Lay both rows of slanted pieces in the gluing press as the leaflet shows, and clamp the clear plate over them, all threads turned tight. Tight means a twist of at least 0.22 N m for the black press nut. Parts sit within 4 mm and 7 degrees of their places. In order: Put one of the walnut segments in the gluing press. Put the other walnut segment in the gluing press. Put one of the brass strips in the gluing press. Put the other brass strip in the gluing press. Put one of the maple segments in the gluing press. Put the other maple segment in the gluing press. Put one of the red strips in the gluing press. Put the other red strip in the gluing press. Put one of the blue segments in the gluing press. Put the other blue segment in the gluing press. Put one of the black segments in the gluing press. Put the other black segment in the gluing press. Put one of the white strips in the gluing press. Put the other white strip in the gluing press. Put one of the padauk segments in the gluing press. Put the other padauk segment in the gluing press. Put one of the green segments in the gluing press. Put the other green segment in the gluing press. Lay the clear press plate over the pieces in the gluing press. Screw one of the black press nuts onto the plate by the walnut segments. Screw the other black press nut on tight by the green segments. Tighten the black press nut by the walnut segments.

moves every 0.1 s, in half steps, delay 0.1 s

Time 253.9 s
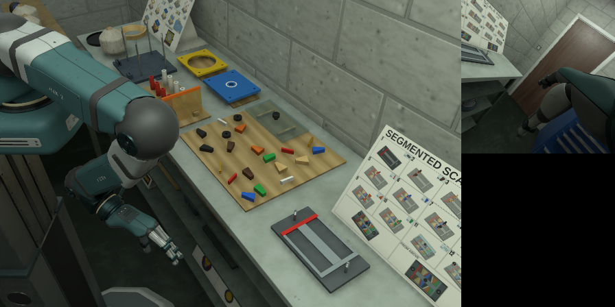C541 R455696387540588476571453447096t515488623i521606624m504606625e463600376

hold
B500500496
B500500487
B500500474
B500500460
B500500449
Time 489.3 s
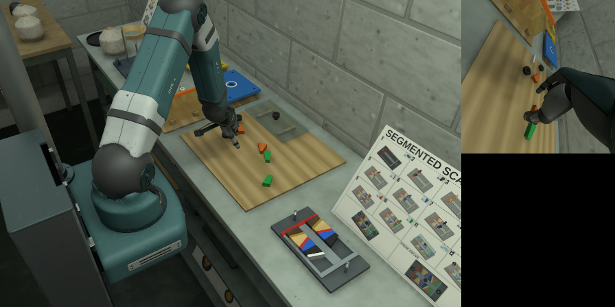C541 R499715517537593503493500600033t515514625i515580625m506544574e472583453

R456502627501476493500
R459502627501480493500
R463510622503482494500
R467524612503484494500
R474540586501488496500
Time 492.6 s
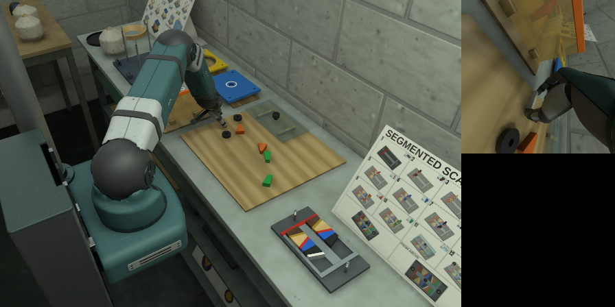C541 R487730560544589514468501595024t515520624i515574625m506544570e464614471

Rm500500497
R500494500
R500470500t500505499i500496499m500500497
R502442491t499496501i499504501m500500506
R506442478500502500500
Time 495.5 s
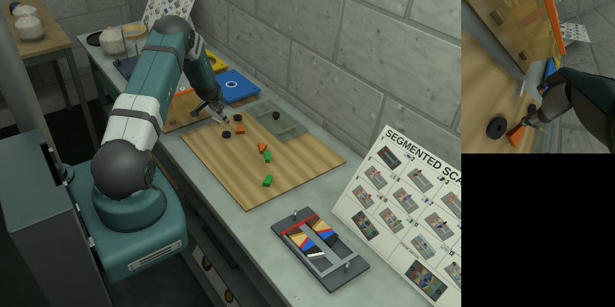C541 R487720557544589514469501595058t515500626i518594626m505552606e464604468

Ri502505499m500528503
Rm500511499
hold
hold
hold
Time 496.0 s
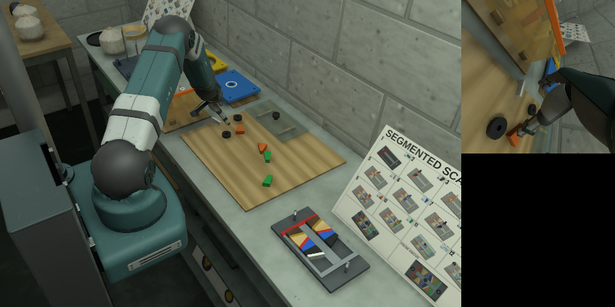C541 R487720557544589514469501595096t515488623i522606624m504605625e464604468

hold
Ri501513494m500512498
Ri501512494m501521493
Ri501512494m501521492
Ri501511493m501520490
Ri501508495m500516491
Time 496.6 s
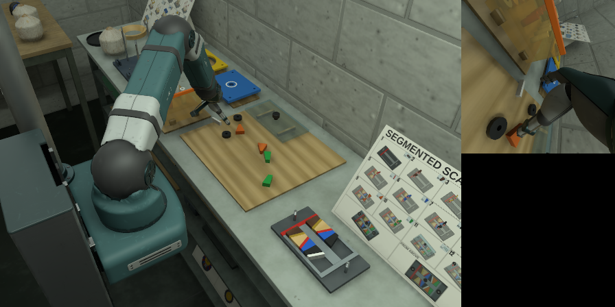C541 R487720557544589514469501595096t515488623i522618618m504627618e464604468

Rm500512494
Rm500509495
Rm500507496
Rm500506496
Rm500506496
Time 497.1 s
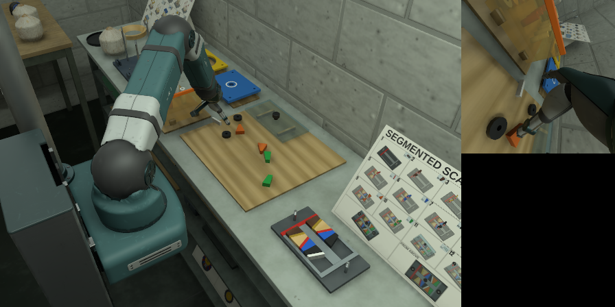C541 R487720557544589514469501595096t515488623i523625614m505645609e464604468

Rm500505496
Rm500505496
R501498499499498499500m500504496
R511494494492486488500
R519488490483472477500
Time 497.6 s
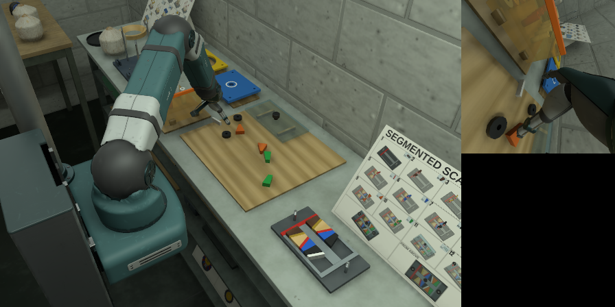C541 R488719557545588513467502594096t515488622i523625614m504652603e464604468

R528480493474460469500
R531476498468450464500
R530474505467444462500
R528474514467440465500
R524478521467436468500
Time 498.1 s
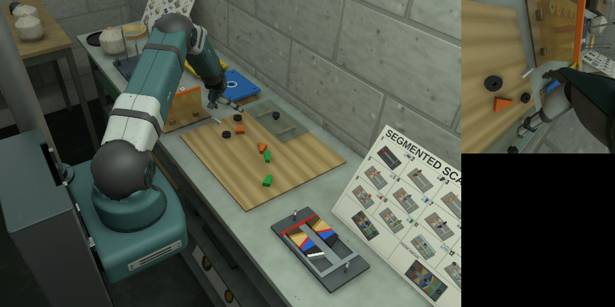C541 R496713557565574517437539567096t515488623i523625614m504653602e465602467

R518482524467434471500
R512484529469432472500
R507488531470430476500
R503496530473432479500
R497502527475436483500
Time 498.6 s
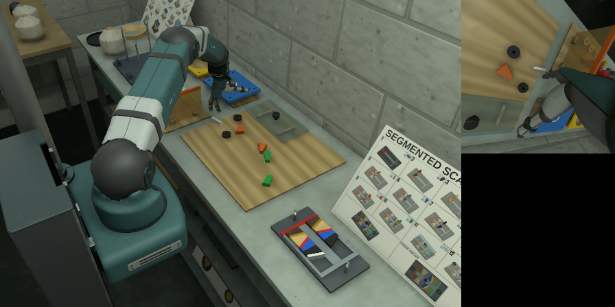C541 R499708565565565539428569505096t515488623i523625614m504653602e465611470

R495510520481448488500
R494514513485462492500
R497510506493478496500
hold
hold
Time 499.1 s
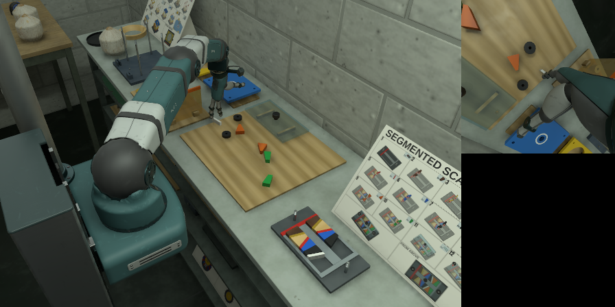C541 R497711570554566552439573470096t515488623i523625614m504653602e465625473

hold
hold
R500500500
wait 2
R496510504500490497500
R492520509501482496500
R493526507500488497500
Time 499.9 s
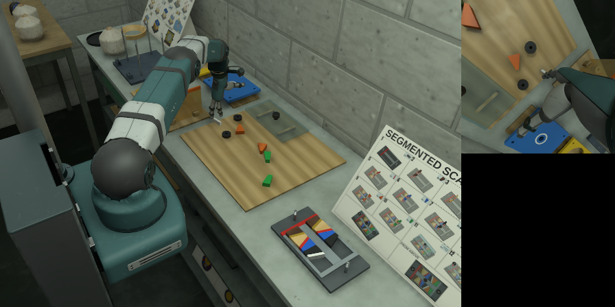C541 R497711570553566554440574469096t515488623i523625614m504653602e465626473

R499522501500498500500
R507516490499518504500
R513510482500536508500
R514510478501546511500
R514510475499552513500m498499502
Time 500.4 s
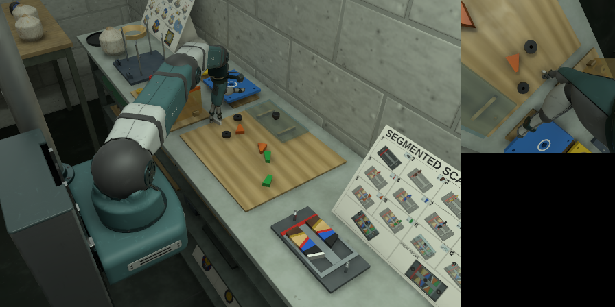C541 R498716569555567549436572474096t515488623i523625614m505653601e465630473

R514510475498550511500m497497504
R510510477498544511500m496496506
R506504484499528507500m499499501
Rm501502498
hold
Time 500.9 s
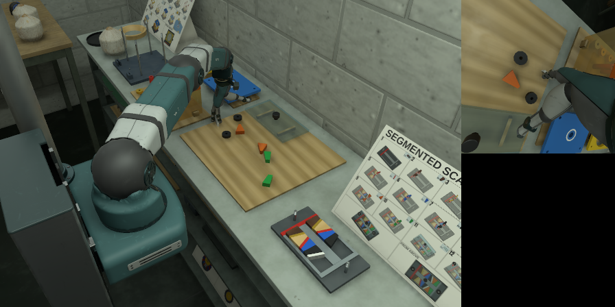C541 R500719562564573524424565501096t515488623i523625614m502651605e467630473

hold
R499496507501484496500m501500499
R498490514503472494500
R498482511501480496500m501500499
R499474504
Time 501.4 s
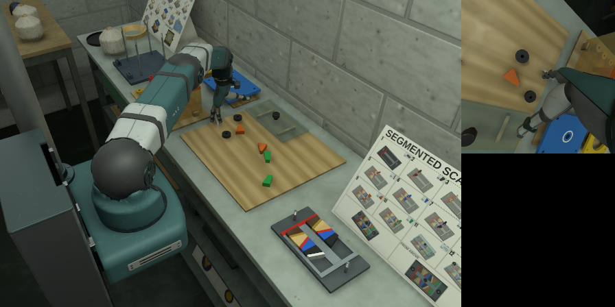C541 R500718564563572531426567494096t515488623i523625614m504653603e467630473

R500466500
R499464499
R500474500
hold
hold
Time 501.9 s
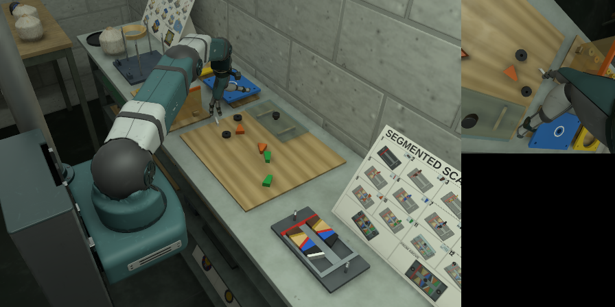C541 R500710565562571533427568492096t515488623i523625614m504653602e466624472

hold
Rt501500500
Ri499498502m500493508
Ri496491505m499455524
Ri493485508m500408509
Ri493483508m502402470
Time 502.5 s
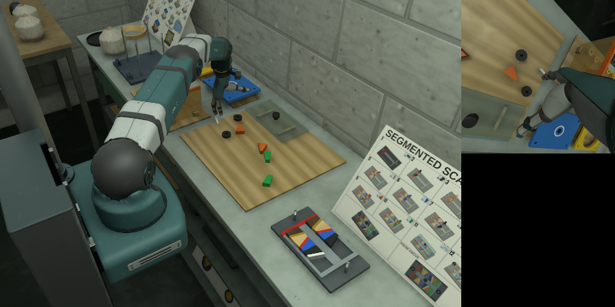C541 R500710565562571533427568492096t515488623i521620617m504628620e466624472

Rm503436450
hold
hold
Rm500499496
hold
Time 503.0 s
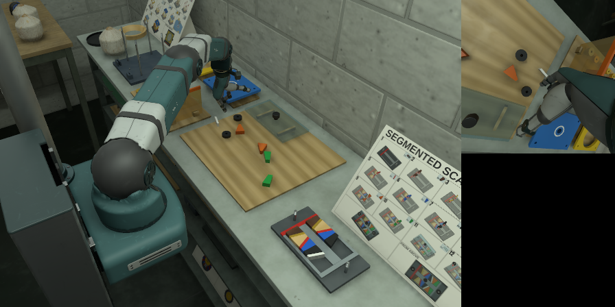C541 R500710565562571533427568492072t516488623i515606624m507544576e466624472

hold
hold
R486510498509520502500t499504502i500498501
R472518499517542508500t500518502i500488502
R466522499523560513500
R466522499528570520500t500513500i500486500
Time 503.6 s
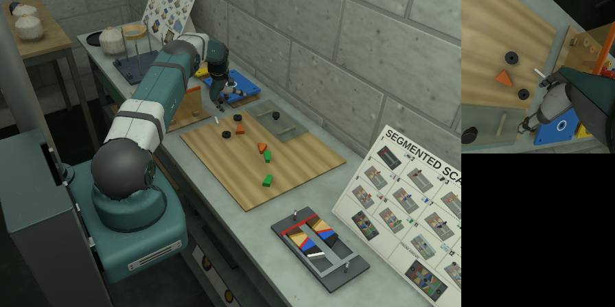C541 R496713564565571525425564513058t515498625i515598626m506543575e465621472

R469520499531574522500t500509500i500489500
R470518500533574526500i500489500
R470516500533574532500t500507500i500495500
R472518499533572535500i500496500
R471518496533568538500i500496500
